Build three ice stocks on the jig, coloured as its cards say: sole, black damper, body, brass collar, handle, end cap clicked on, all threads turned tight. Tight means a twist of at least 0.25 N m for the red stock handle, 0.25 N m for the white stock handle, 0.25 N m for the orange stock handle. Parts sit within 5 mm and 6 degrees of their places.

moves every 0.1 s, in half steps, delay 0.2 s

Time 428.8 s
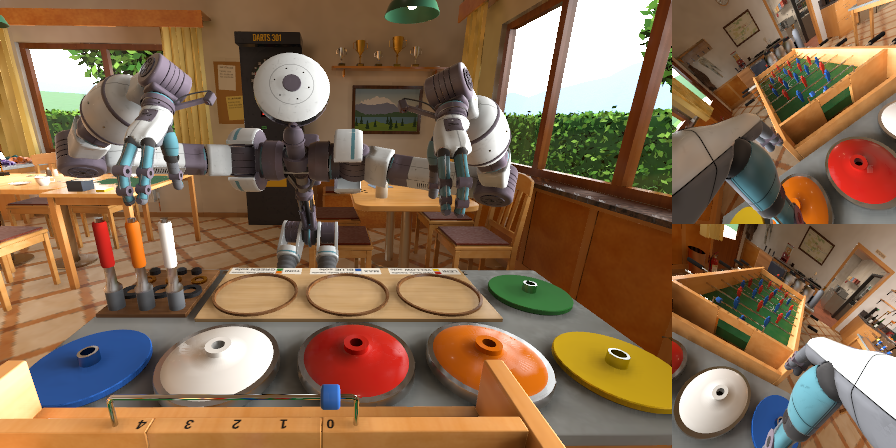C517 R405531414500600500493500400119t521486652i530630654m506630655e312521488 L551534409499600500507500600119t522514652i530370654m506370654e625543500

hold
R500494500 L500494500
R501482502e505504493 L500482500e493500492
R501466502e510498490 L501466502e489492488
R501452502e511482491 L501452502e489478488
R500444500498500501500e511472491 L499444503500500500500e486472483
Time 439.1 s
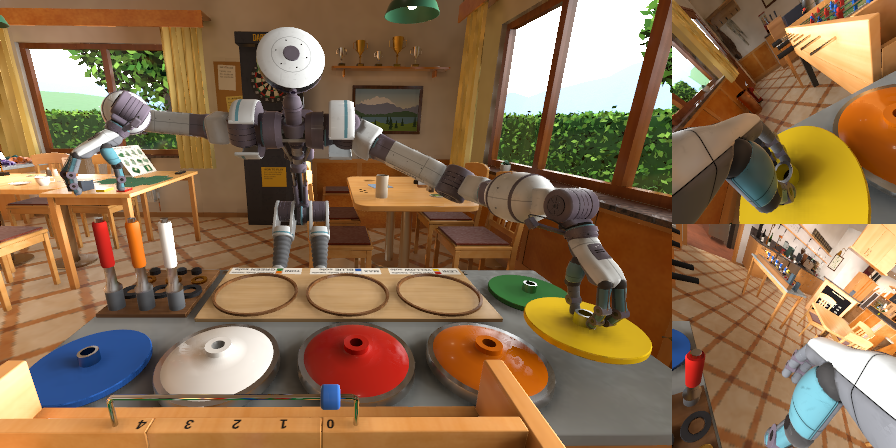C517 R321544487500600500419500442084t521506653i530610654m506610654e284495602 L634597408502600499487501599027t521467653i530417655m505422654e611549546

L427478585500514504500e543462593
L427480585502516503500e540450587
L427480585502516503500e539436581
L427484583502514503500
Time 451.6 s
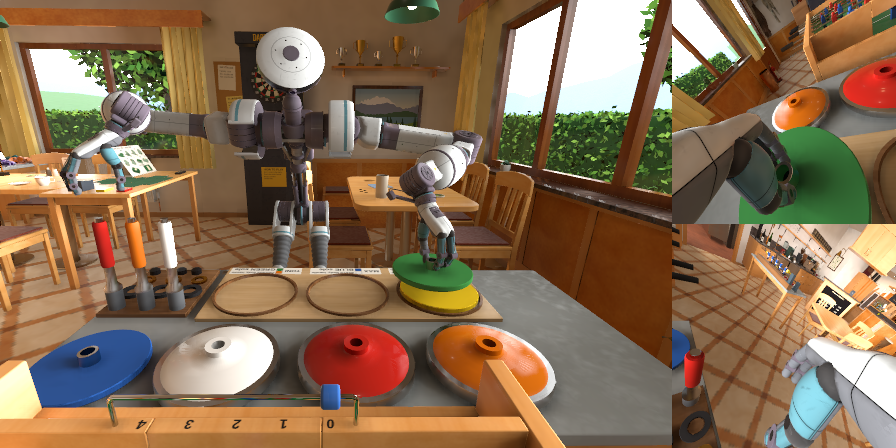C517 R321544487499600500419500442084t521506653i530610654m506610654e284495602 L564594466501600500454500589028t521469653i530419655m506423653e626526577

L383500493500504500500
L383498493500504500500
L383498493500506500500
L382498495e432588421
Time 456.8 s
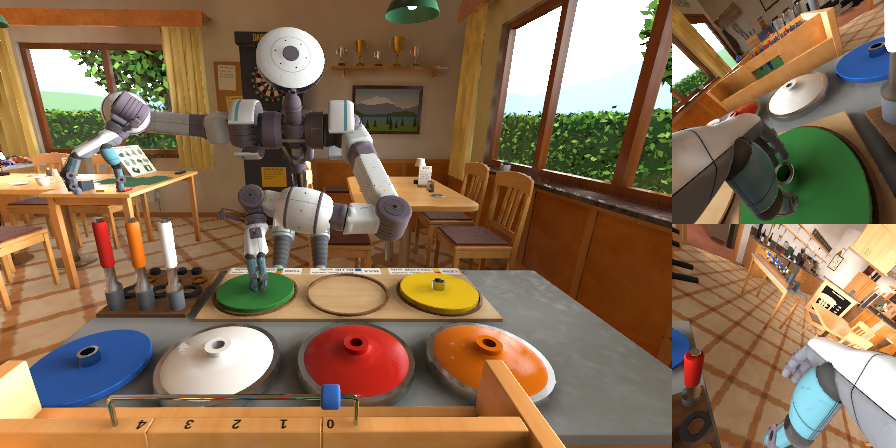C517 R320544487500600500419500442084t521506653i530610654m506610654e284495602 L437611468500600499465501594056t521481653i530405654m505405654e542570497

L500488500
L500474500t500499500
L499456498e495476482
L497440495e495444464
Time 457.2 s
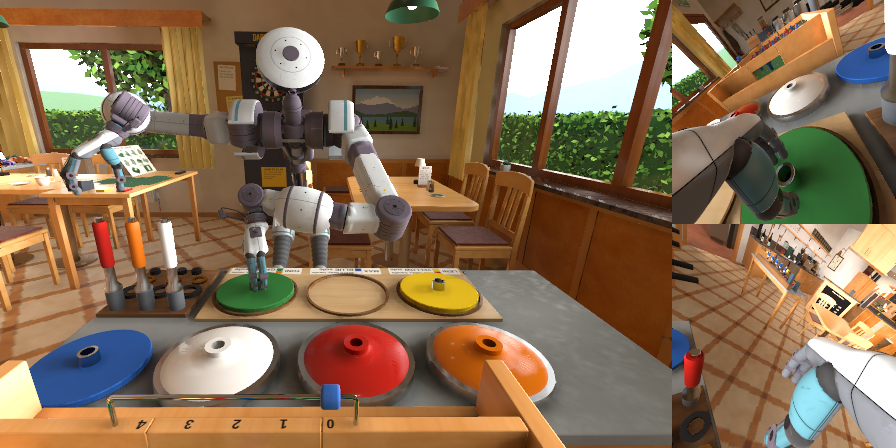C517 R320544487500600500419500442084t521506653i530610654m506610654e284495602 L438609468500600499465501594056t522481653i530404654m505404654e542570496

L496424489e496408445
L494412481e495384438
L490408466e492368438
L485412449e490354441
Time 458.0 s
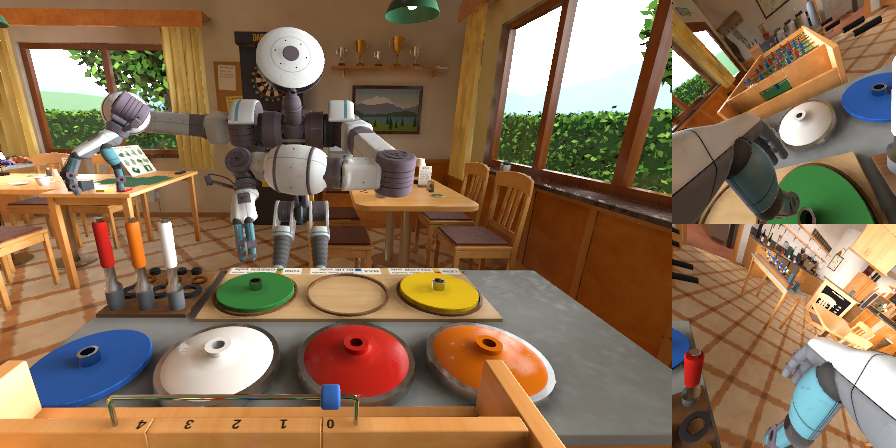C517 R320544487500600500419500442084t521506653i530610654m506610654e284495602 L432581453501600499470502595056t522480653i530404654m505404654e539524476

L443500408501532502500e480488493
L436500412499534503500e469510494
L429500419499534503500
L424502426498534501500
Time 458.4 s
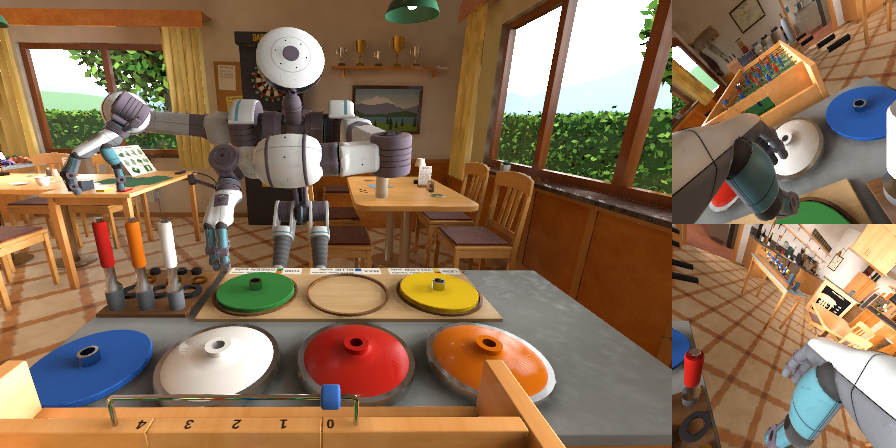C517 R321544487499600500419500442084t521506653i530610654m506610654e284495602 L421579434501600500490500600056t522480653i530404654m505404654e533518474

L418500429497534502500
L416502433498534504500e442496491
L414502434499534503500
L413502436499534503500
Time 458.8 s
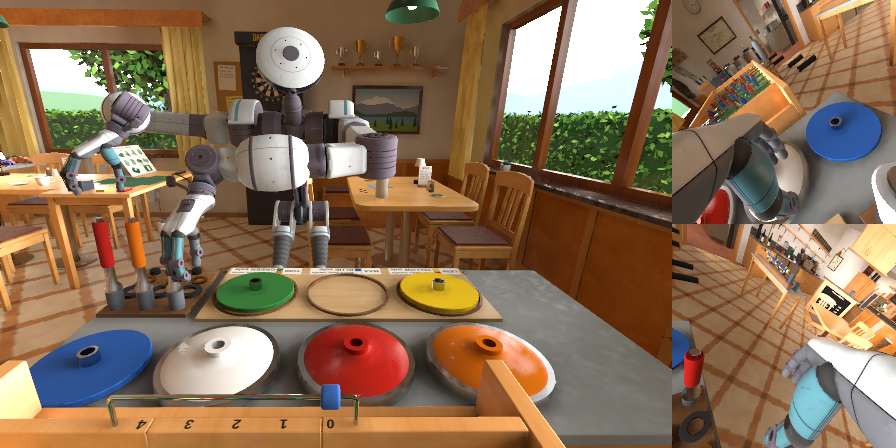C517 R320544487499600500419500442084t521506653i530610654m506610654e284495602 L405579420501600500514500599056t522480653i530404654m505404654e522518472

L412504437498534501500
L412508437498534501500e418504501
L413516439499534503500
L415526440498532504500
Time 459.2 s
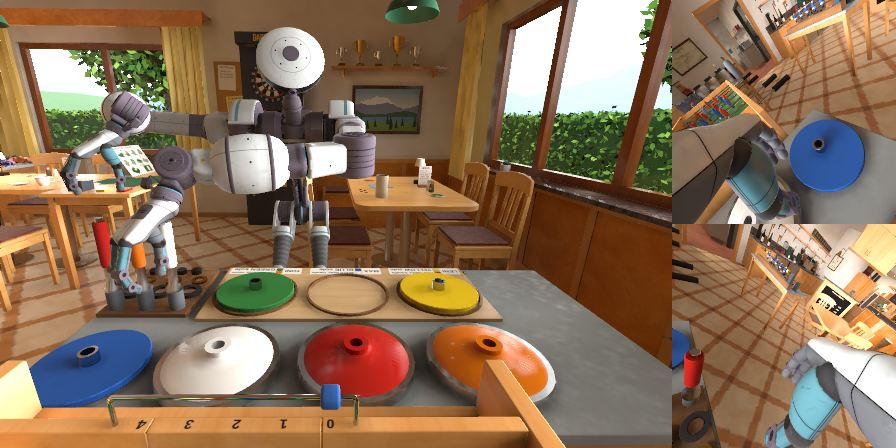C517 R321544487499600500419500442084t521506653i530610654m506610654e284495602 L387579407501600501536499593056t522480653i530404654m505404654e505518472

L420544444498532504500
L428558451498532501500
L447572463498528501500
L463576475497520502500e437540522
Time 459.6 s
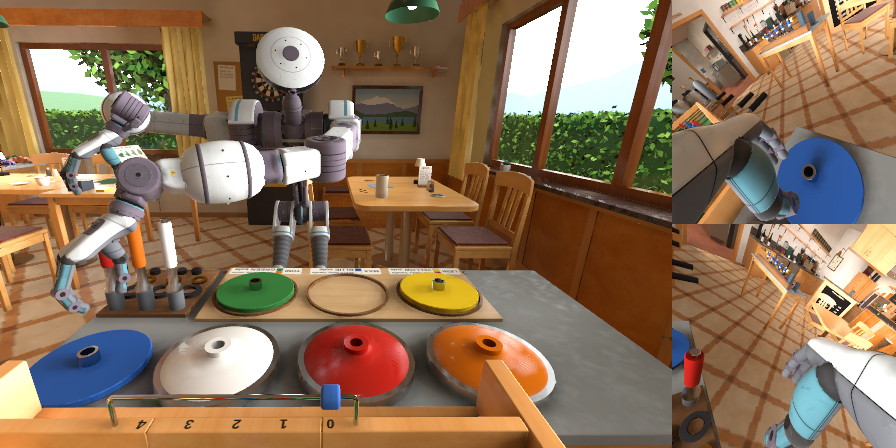C517 R320544487499600500419500442084t521506653i530610654m506610654e284495602 L371587396501600501556499583056t522480653i530404654m505404654e485523475

L481570488497510502500
L493554495498504501500
L499538498
L500524500
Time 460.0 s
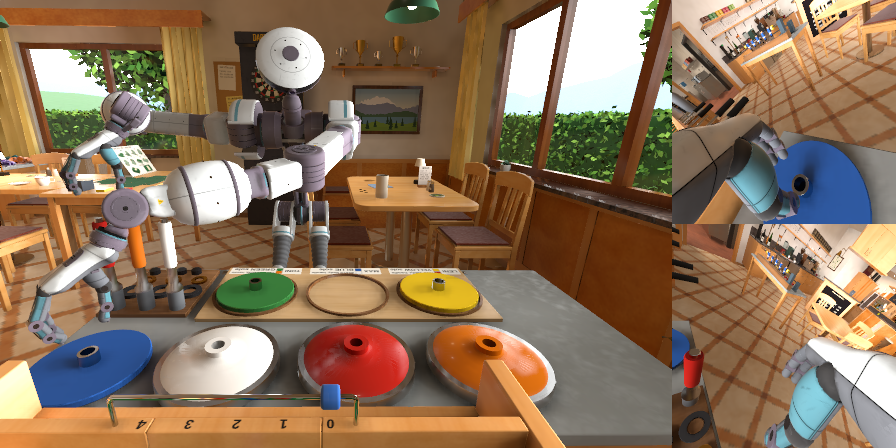C517 R320544487500600500419500442084t521506653i530610654m506610654e284495602 L366599392500600501564499577056t522480653i530404654m505404654e475530479

hold
L500504500
hold
hold
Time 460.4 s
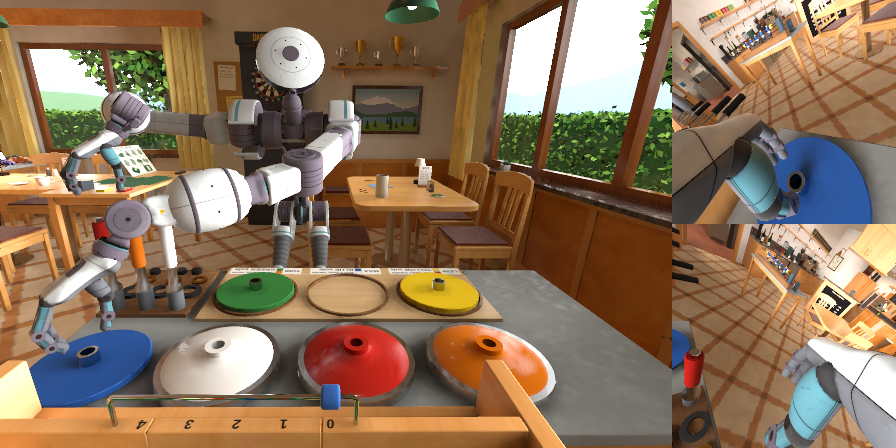C517 R320544487500600500419500442084t521506653i530610654m506610654e284495602 L366602392500600500564500577056t522480653i530404654m505404654e474532479

hold
L499514498
L497528499
L497544499
L497550499
L500546500
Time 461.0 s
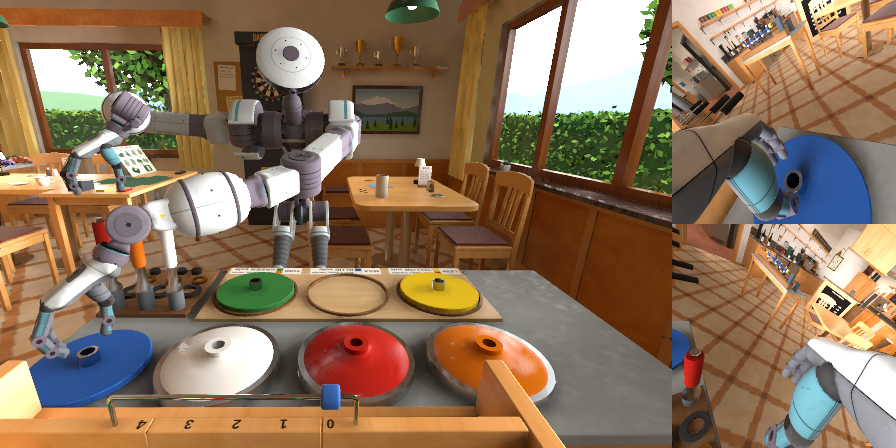C517 R320544487500600500419500442084t521506653i530610654m506610654e284495602 L366607392500600500564500577056t522480653i530404654m505404654e472534481

L498532501t500498500i500501500m500501500
L500520500t500495500i500505500m500505500
L500512500t500492500i500508500m500508500
Lt500490500i500510500m500510500
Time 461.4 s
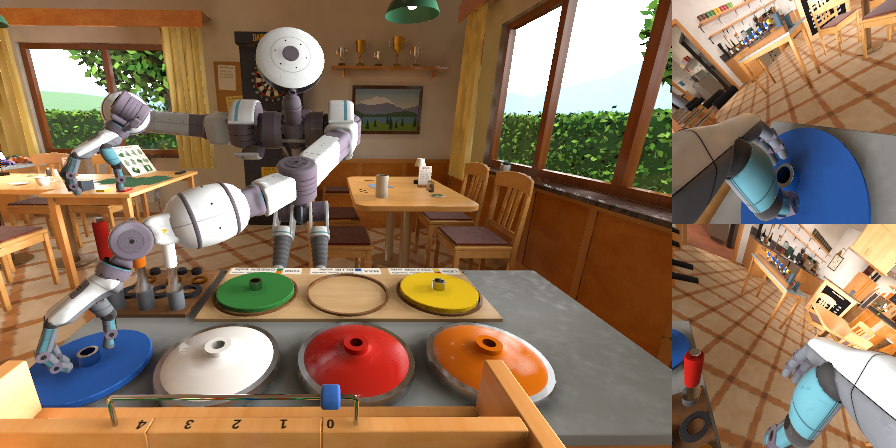C517 R320544487500600500419500442084t521506653i530610654m506610654e284495602 L365615392500600500564500577053t522479653i530406654m505405654e469538483

L500502500t500490500i500511500m500510500
Lt500491500i500511500m500511500
Lt500500499i500499500m500499500
Lt501491498i500504498m500499499
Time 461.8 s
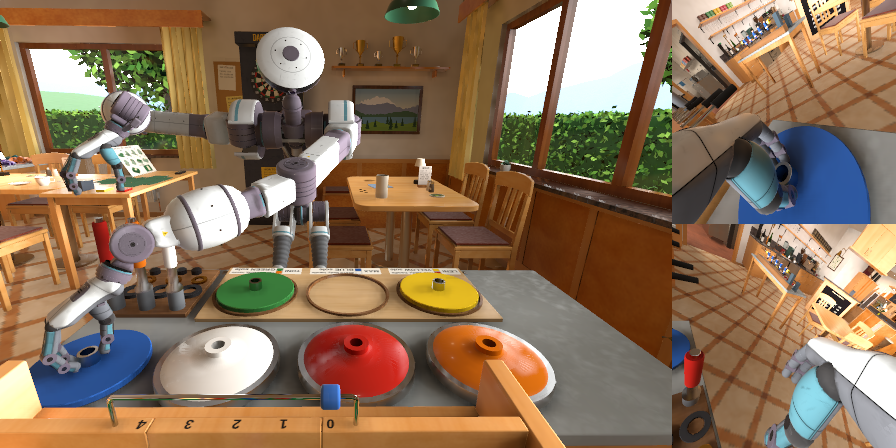C517 R321544487500600500419500442084t521506653i530610654m506610654e284495602 L365615392500600500564500577032t522470654i530417655m505419654e469538483

Lt502482495i499510496m501501498
Lt502477494i499514496m501505498
L500494500500502500500
L500486500t502477494i500517496m500506499
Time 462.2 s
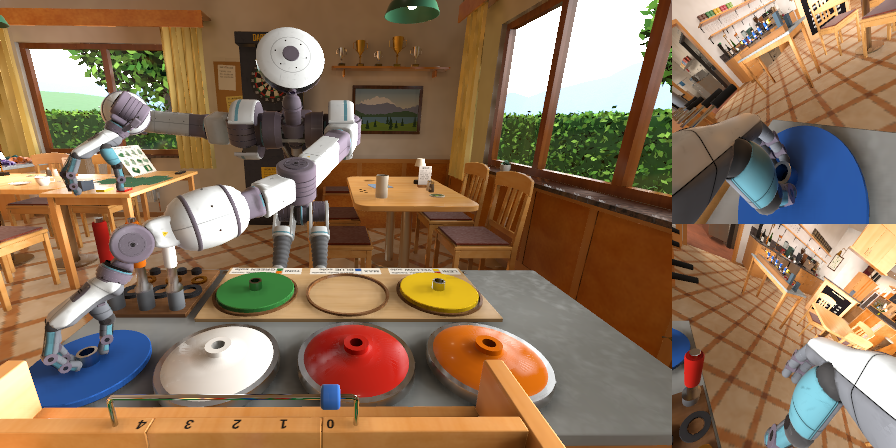C517 R320544487500600500419500442084t521506653i530610654m506610654e284495602 L365615392500600500564500577029t521468652i530417654m506419653e469539483

L500470500500504500500e508480491
L502450499500506500500t502477494i500519495m500508498e517470486
L513428502500506500500e538464478
L527414510500506500500e565464472
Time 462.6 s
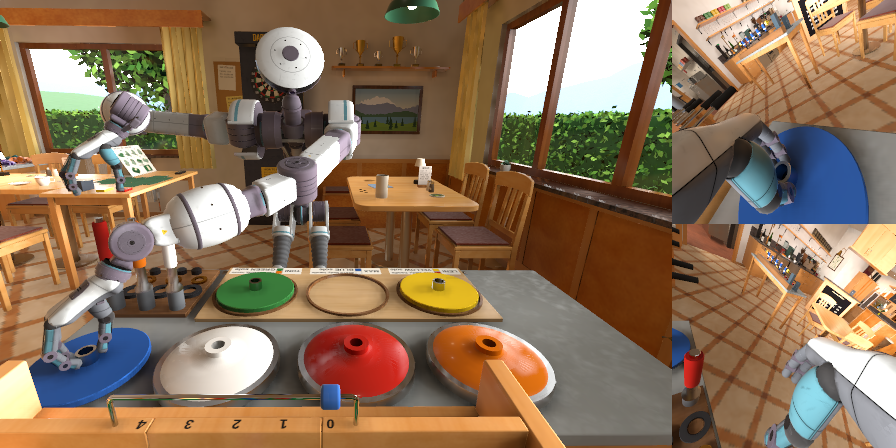C517 R320545486500600500419500442084t521506653i530610654m506610654e284495602 L366611391500600500566500575028t521467653i531417655m506419654e471536481

L554412518500506500500e600464466
L582426527500506500500e628470466
L604450533503506501500e644482474
L612466535503506501500t503476493e643490485
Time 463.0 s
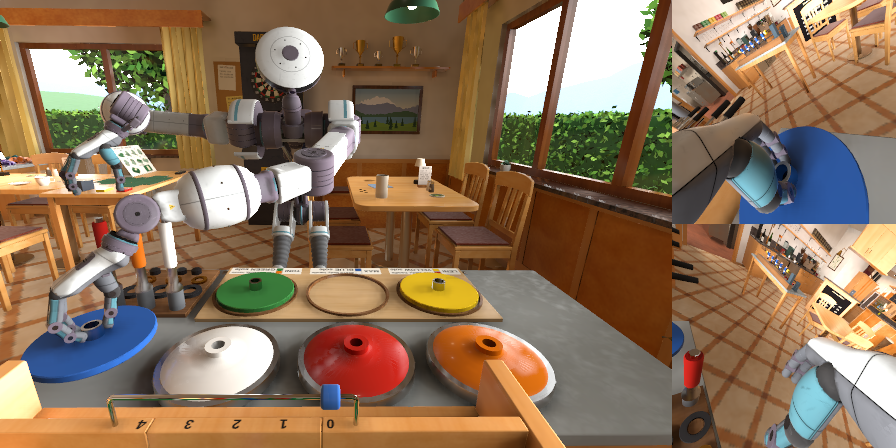C517 R320545487500600500419500442084t521506653i530610654m506610654e284495602 L375596395501600499569500572028t521467653i531418655m506419654e490529475

L614482534503506501500e635494495
L612490535503506501500e629498505
L613496537502506499500e624502512
L616498538502506499500e623500518
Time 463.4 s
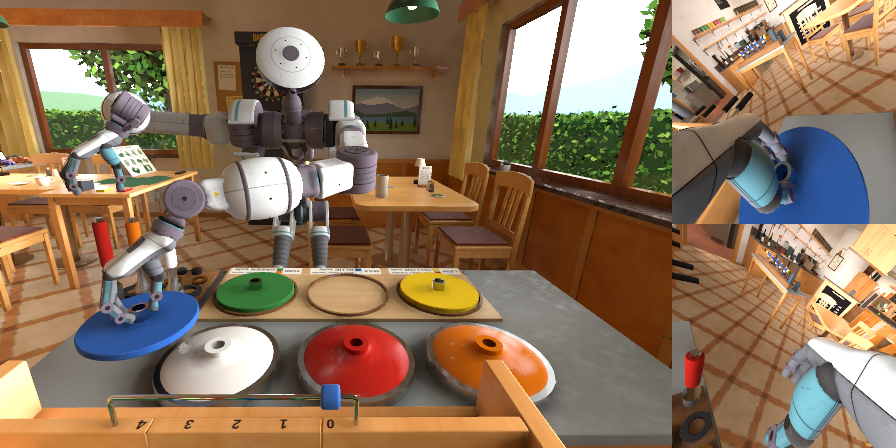C517 R320544487500600500419500442084t521506653i530610654m506610654e284495602 L398593402500600499572501569028t522467653i531418655m506420654e518528474

L615498536502506499500e619498522
L615498536503508501500e615498529
L613498537503508501500e611498534
L615496536502506499500e607494538
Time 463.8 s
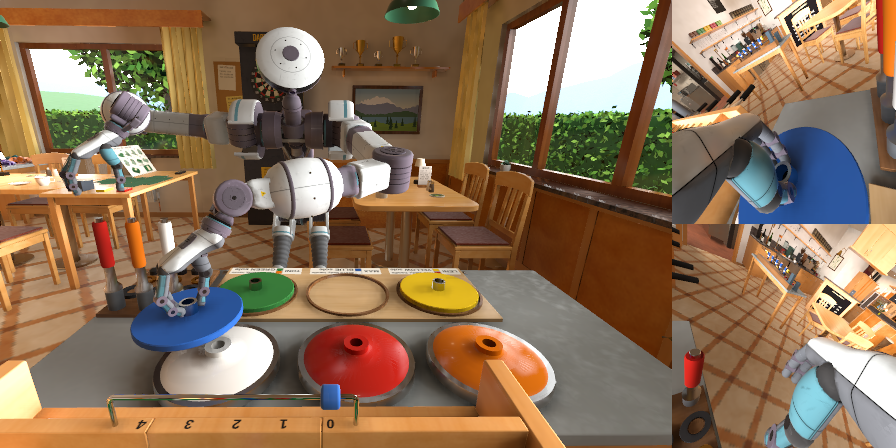C517 R320545487500600500419500442084t521506653i530610654m506610654e284495602 L420594409500600499575501566028t522467653i531418655m506420654e542529478

L615498536502506499500e603494543
L615496536503506501500e601492548
L615498536503506501500e599492552
L613500537502506499500e593492555
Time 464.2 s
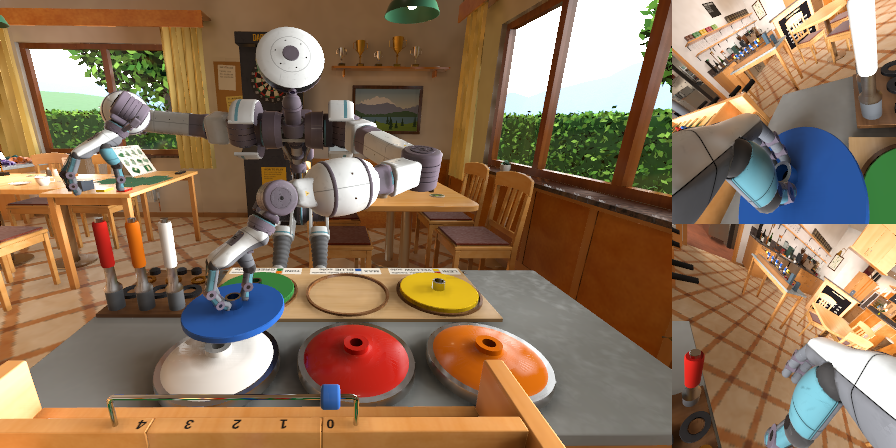C517 R320544487500600500419500442084t521506653i530610654m506610654e284495602 L444594416500600499578501562028t522467653i531418655m506420654e564528487

L613498537502506499500e591490559
L612496535502506499500e589488564
L614496534e584486567
L615496536503504501500e579488570
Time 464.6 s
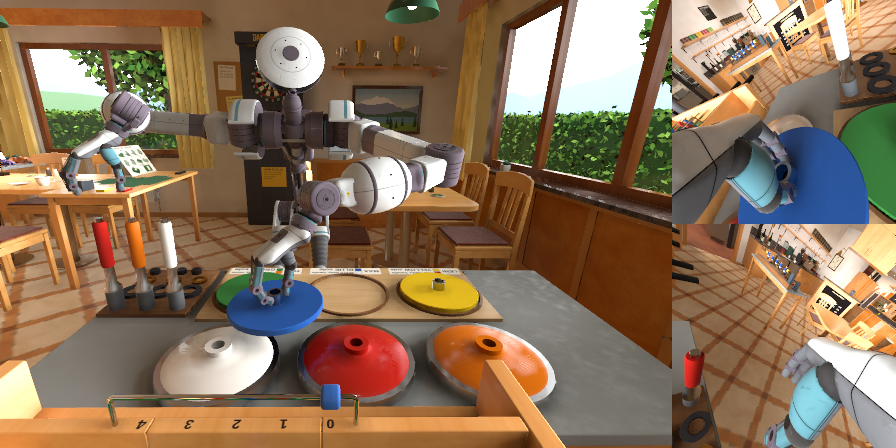C517 R320545487500600500419500442084t521506653i530610654m506610654e284495602 L466595423500600499581500559028t522467653i531418655m506420654e583527500

L615498536e576486574
L612500535e573484576
L602498534e564482572
L590498529e553486564
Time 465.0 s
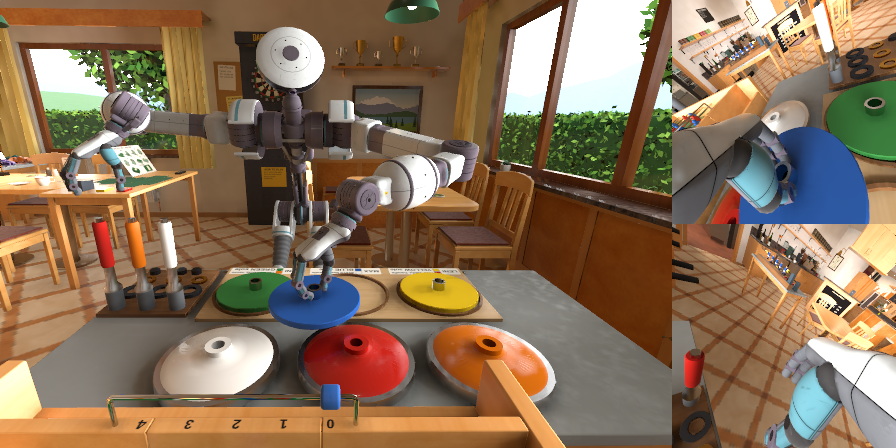C517 R321544487500600500419500442084t521506653i530610654m506610654e284495602 L489596430500600500582501558028t522467653i531418655m506420654e599524515

L568496523e538490550
L553496516e525494536
L534496511e515496522
L520494507e510494513
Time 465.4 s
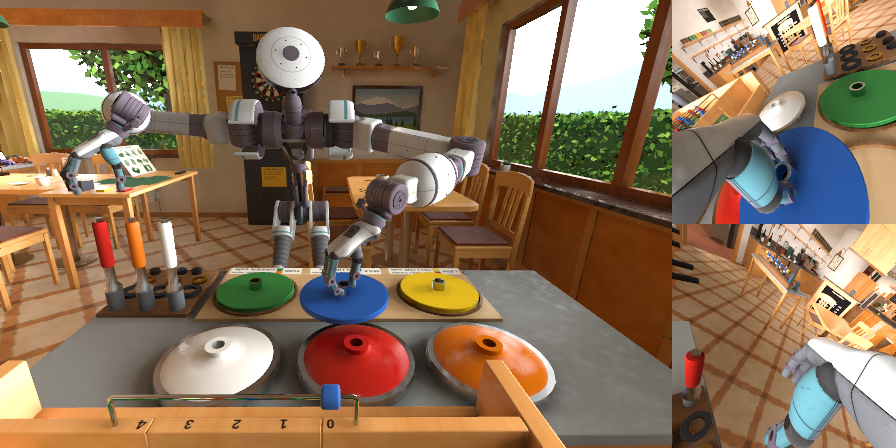C517 R321544487500600500419500442084t521506653i530610654m506610654e284495602 L505596435500600500582500558028t522467653i531418655m506420654e608523526

Le506494506
L503492501
hold
Lt503476493m501508496
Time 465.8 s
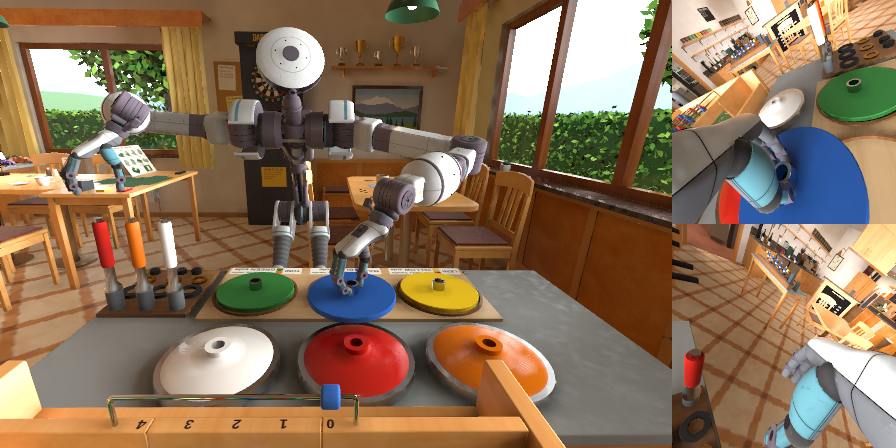C517 R320544487500600500419500442084t521506653i530610654m506610654e284495602 L508597436500600500582500558028t522467653i531418655m506420654e609522528

hold
hold
hold
hold
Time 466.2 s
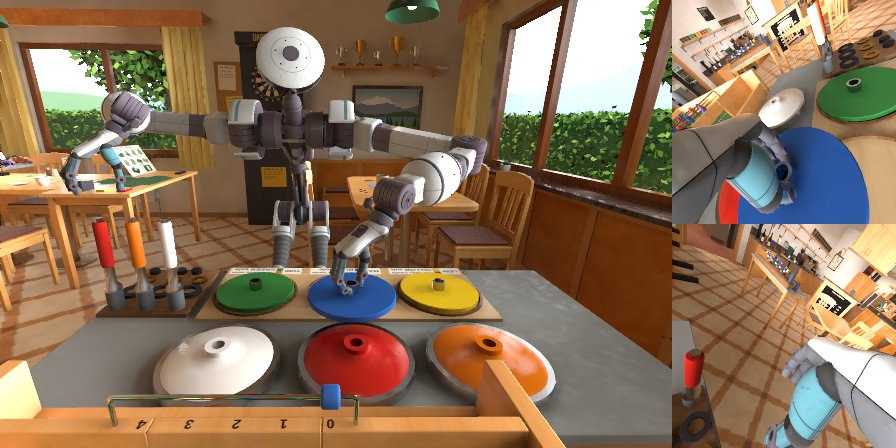C517 R321544487500600500419500442084t521506653i530610654m506610654e284495602 L508597436500600500582500558028t523467653i531418655m506420653e609522528

hold
L499492503
hold
hold
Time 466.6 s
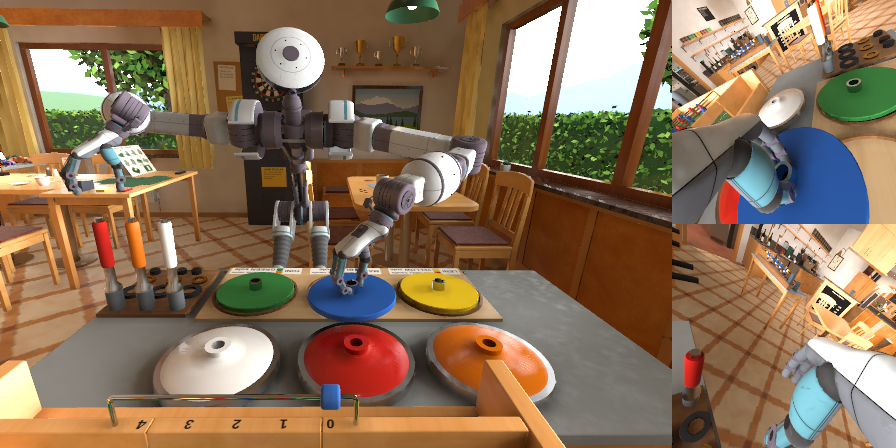C517 R321544487500600500419500442084t521506653i530610654m506610654e284495602 L508597436500600500582500558028t523467653i531418655m506420653e609522528

hold
L498494513
L497496527
L497498548
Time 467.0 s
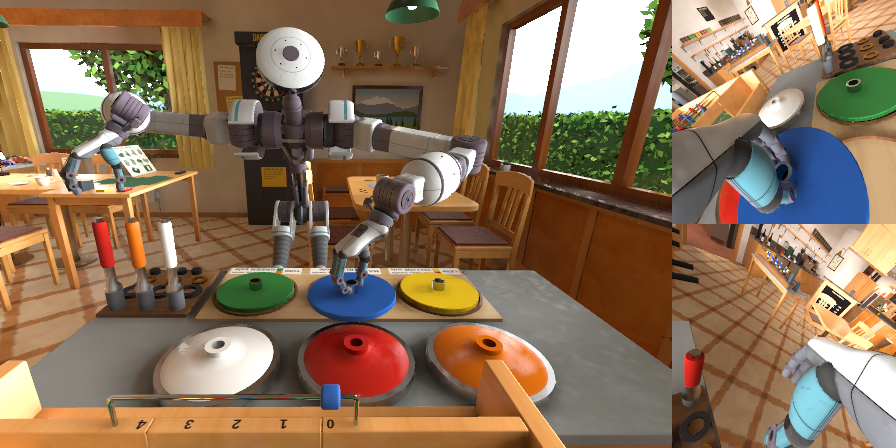C517 R320545487500600500419500442084t521506653i530610654m506610654e284495602 L508596437500600500582500558028t523467653i531418655m506420653e610522528

L498498561
L499502579
L496508590501500502500e526494550
L497516592e527492551
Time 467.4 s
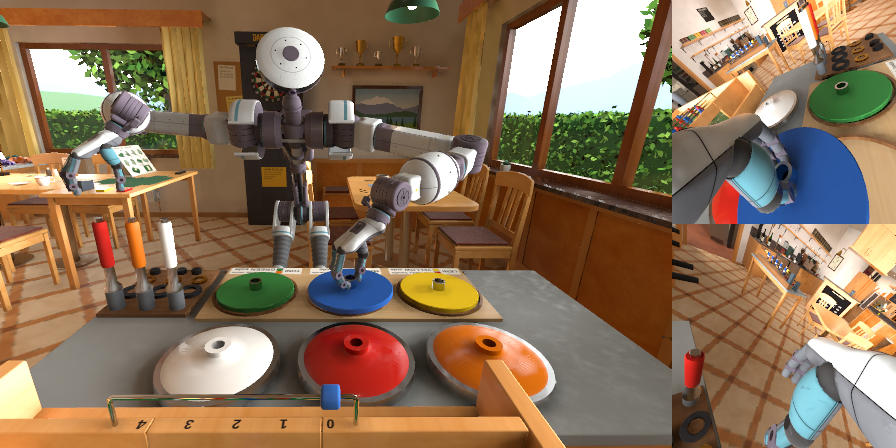C517 R320544487500600500419500442084t521506653i530610654m506610654e284495602 L507597448500600500582500558028t523467653i531418655m506420653e614522535

L496520585499500503500e520500548
L497528568e515506538
L497530548e508506523
L500530525e504506511
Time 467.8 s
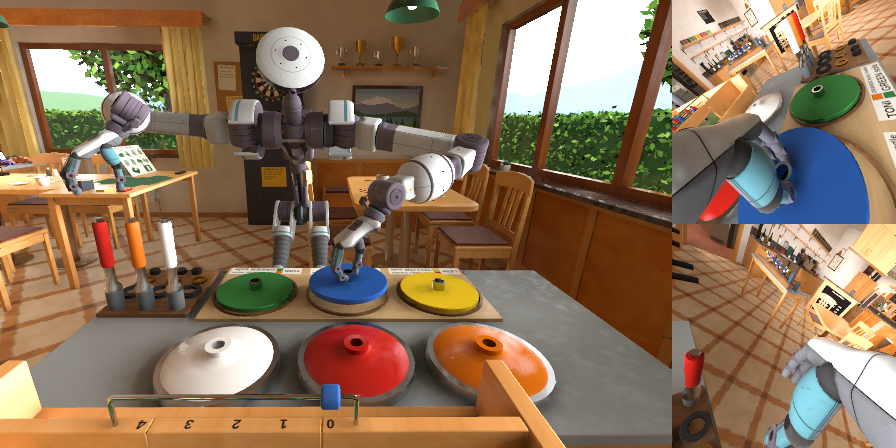C517 R321544487500600500419500442084t521506653i530610654m506610654e284495602 L506603465499600499581501558028t523467653i531418655m506420653e618522545

L499524510501500502500e499508503
L499516503e496506498
L499512503
L500506500
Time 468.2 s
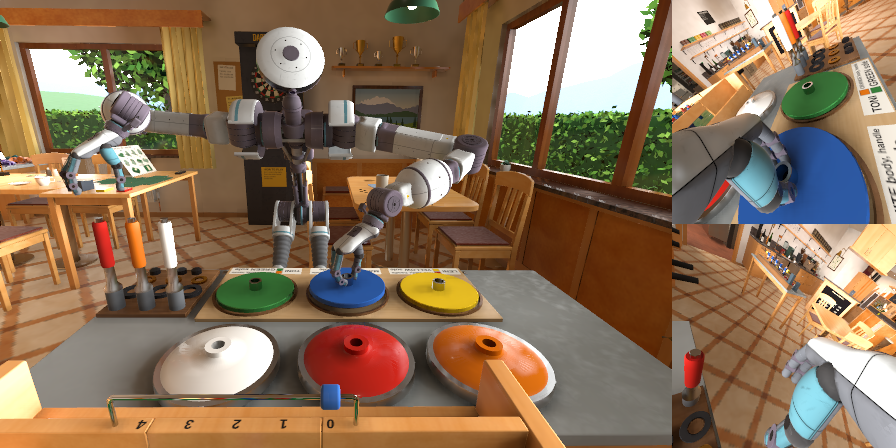C517 R321545487500600500419500442084t521506653i530610654m506610654e284495602 L506609469498600500581501558028t523467653i531418655m506420653e618524546

L500508500t501482495i498513496m500505498
L500508500t500494499i499504499m500502499
L500506500t500501500i501500500m500499500
Li501499500
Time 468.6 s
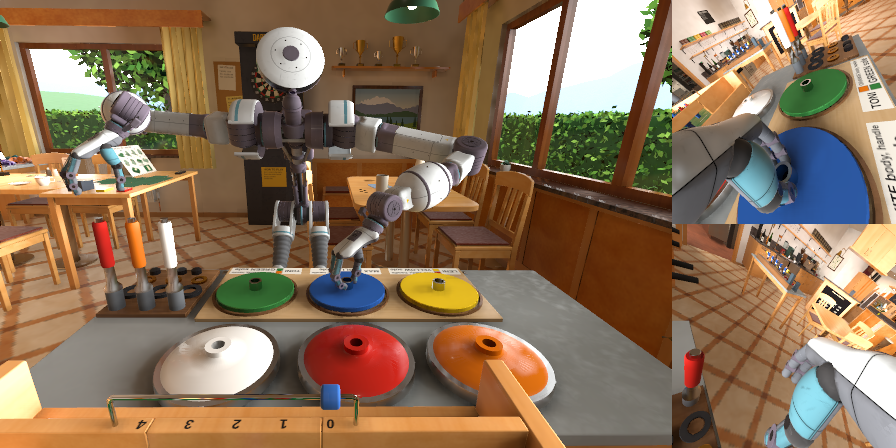C517 R321544487500600500419500442084t521506653i530610654m506610654e284495602 L506612469498600500581502558029t523468653i530418655m506420653e618525546

R500500500 L501500502m500499500
L501498502t500500499i500499500m500499500
Lt500502500i500497500m500497500
L500498500t500506500i499493500m500492500
L500496500t499509500i499491500m500489501
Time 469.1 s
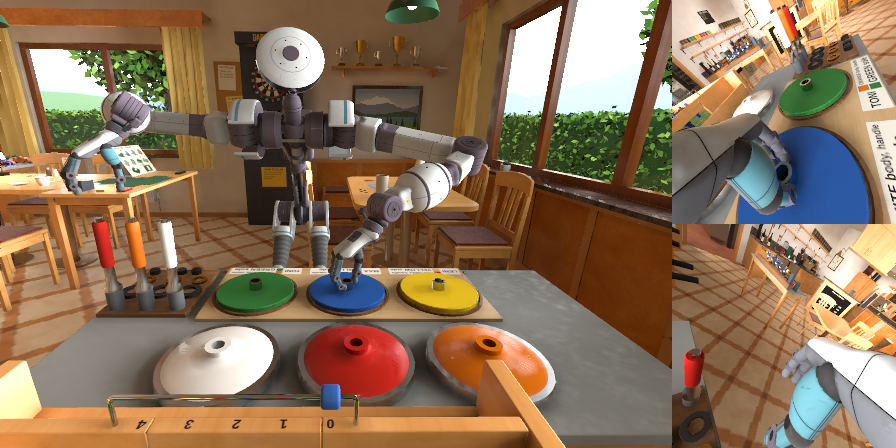C517 R321544487500600500419500442084t521506653i530610654m506610654e284495602 L506611469498600500581502558034t523470653i531415655m506417653e618525546

L500496500t499509500i499491500m500489501
L500496500t499505500
L500494500
L500488500
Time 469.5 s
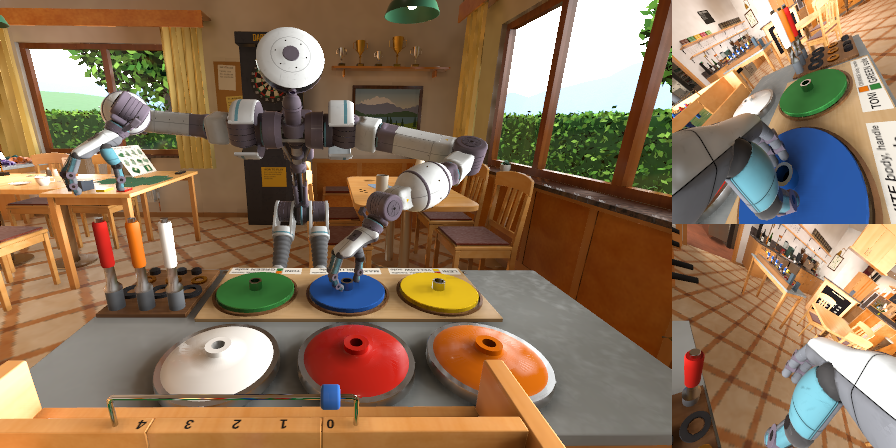C517 R320544487500600500419500442084t521506653i530610654m506610654e284495602 L506611469498600500581502558055t522480653i530405655m506405654e618524546

L500478500
L500466500
L500452500
L500446500
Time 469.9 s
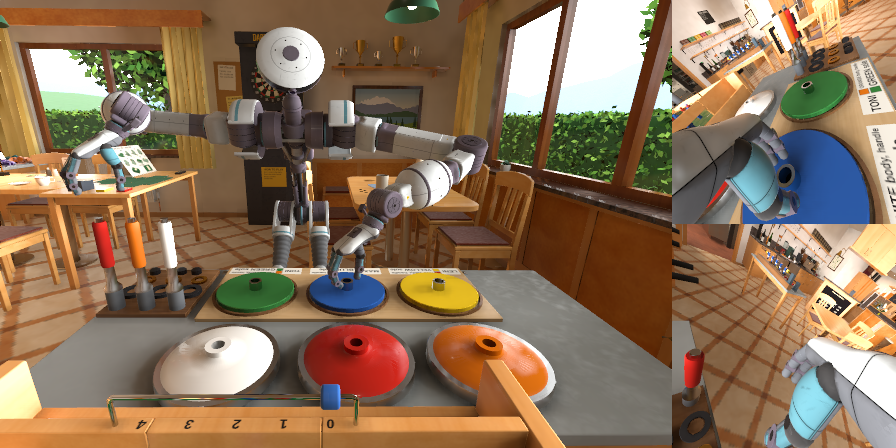C517 R321544487500600500419500442084t521506653i530610654m506610654e284495602 L506607469498600500581502558056t522480653i530404655m506404654e619523547

L499456498
L500470500
L500484500
L500494500
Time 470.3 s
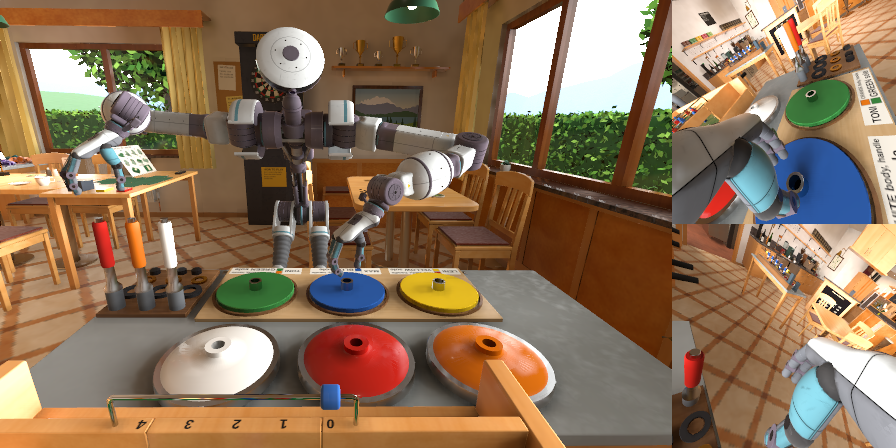C517 R320544487500600500419500442084t521506653i530610654m506610654e284495602 L506598469498600500581502558056t522480653i530404655m506404654e620520548

hold
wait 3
L500502500
hold
hold
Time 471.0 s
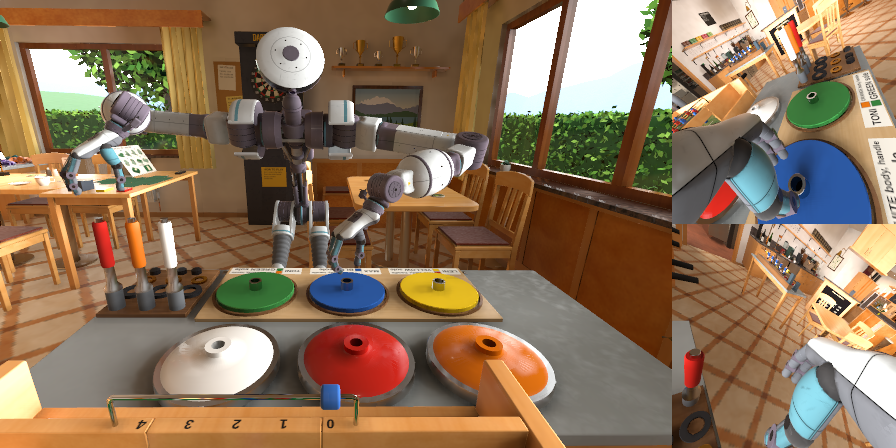C517 R320544487500600500419500442084t521506653i530610654m506610654e284495602 L506597469498600500581502558056t522480653i530404655m506404654e620520548

hold
B500501500
B499505500
B497510500
B495516500
B494522500
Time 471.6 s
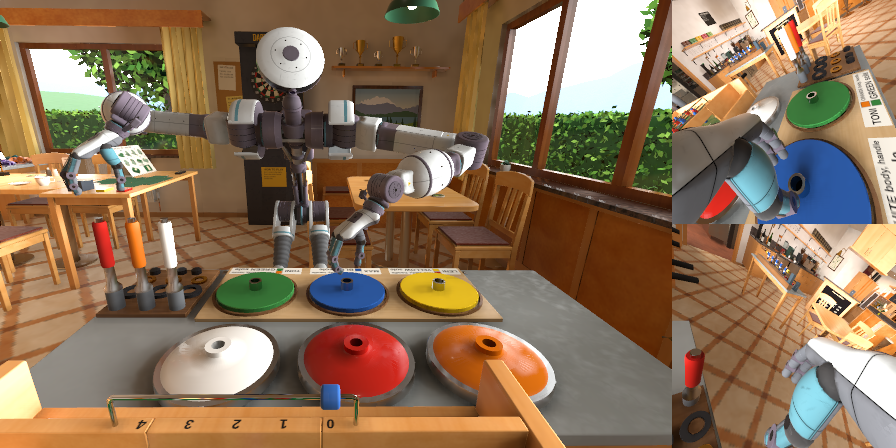C517 R321545487500600500419500442084t521506653i530610654m506610654e286495603 L507597469498600500581501558056t522480653i530404655m506404654e621520548

B493527499
B492531499
B491534499
B490536500
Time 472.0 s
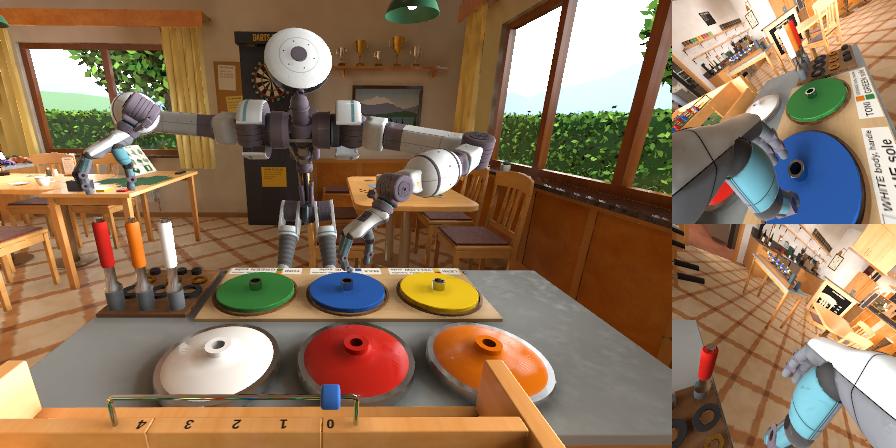C517 R331544490500600500418500442084t521506653i530610654m506610654e296495606 L516597472498600500582501558056t522480653i530404655m506404654e632520551

B490538500
B490539500
B490539499
B490537499
